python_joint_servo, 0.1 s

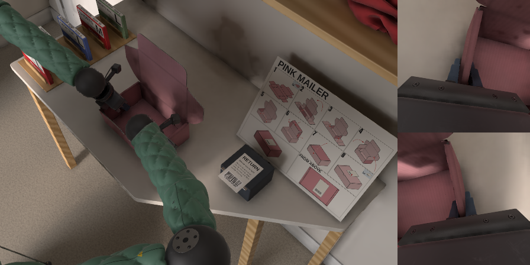R joints 117 33 -124 117 -107 58 -95, 753 -82 27, 44 3 -90, 7 -100 0, 9. L joints 110 44 -116 121 69 -68 86, 738 156 25, 44 2 -90, 7 -100 0, 19. Torso joints 444. Base. Camera 347 -704 1185, 36 43 -82, 76 -65 0
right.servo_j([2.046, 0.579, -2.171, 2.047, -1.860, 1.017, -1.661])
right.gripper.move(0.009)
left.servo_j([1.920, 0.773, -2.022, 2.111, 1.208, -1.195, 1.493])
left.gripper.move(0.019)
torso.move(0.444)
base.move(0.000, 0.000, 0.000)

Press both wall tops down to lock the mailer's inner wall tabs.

right.servo_j([2.039, 0.579, -2.176, 2.051, -1.891, 1.012, -1.641])
right.gripper.move(0.006)
left.servo_j([1.912, 0.772, -2.031, 2.114, 1.171, -1.190, 1.510])
torso.move(0.443)
